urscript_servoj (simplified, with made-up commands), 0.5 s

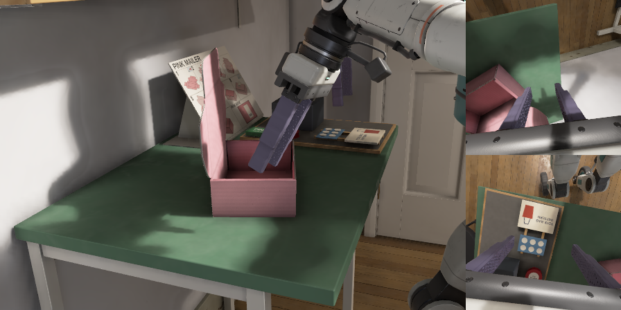R joints 73 73 -67 128 -85 98 -109, 331 -291 928, -7 5 -100, 29 96 3, 123. L joints 78 51 -74 120 -119 88 -136, 506 206 946, 46 1 -89, 33 93 18, 50. Torso joints 343. Camera 481 904 1200, 10 -94 -33, -99 -9 -5
right: servoj([1.2671, 1.2666, -1.1632, 2.2289, -1.4881, 1.7184, -1.8945])
right: rq_move(10)
left: servoj([1.3539, 0.8951, -1.2925, 2.0980, -2.0791, 1.5428, -2.3765])
left: rq_move(155)
set_torso([0.343])

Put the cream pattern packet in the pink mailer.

right: servoj([1.1185, 1.3945, -1.2280, 2.3589, -1.5695, 1.5734, -1.8169])
left: servoj([1.3537, 0.8948, -1.2933, 2.0990, -2.0808, 1.5438, -2.3750])
